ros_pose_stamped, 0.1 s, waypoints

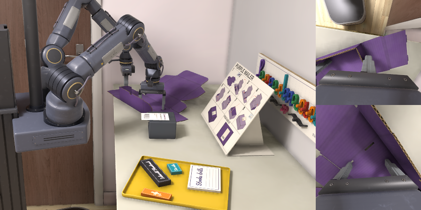R 512 64 865, 1 1 -100, -91 41 0, 100. L 441 258 912, 1 -3 -100, 21 98 -2, 0. Base. Camera -141 -1544 1518, 37 86 -35, 93 -38 4
right_pose: {position: {x: 0.5125, y: 0.0642, z: 0.8648}, orientation: {x: -0.544, y: 0.839, z: 0.002, w: 0.004}}
right_gripper: {position: 0.0999}
left_pose: {position: {x: 0.4408, y: 0.2577, z: 0.9120}, orientation: {x: 0.103, y: 0.995, z: -0.012, w: 0.005}}
left_gripper: {position: 0.0000}
base: {forward: 0.0000, left: 0.0000, turn_left: 0.000}

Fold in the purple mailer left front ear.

right_pose: {position: {x: 0.5109, y: 0.0623, z: 0.8461}, orientation: {x: -0.539, y: 0.842, z: 0.001, w: 0.003}}
right_gripper: {position: 0.1003}
left_pose: {position: {x: 0.4469, y: 0.2315, z: 0.9043}, orientation: {x: 0.155, y: 0.987, z: -0.040, w: 0.015}}
base: {forward: -0.0001, left: -0.0001, turn_left: 0.000}
